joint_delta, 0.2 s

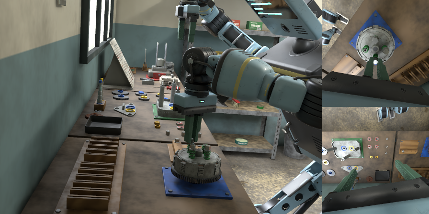R joints 169 49 -97 92 -58 115 -131, 458 -295 362, 0 0 -100, 0 100 0, 110. L joints 127 33 -81 86 92 -99 -17, 583 176 125, 0 -2 -100, 94 33 0, 12. Torso joints 288. Base. Camera 946 1064 434, -28 -93 -24, -96 27 8

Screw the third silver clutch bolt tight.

R500500500501500499501500 L497499504503492494218488 B500500500
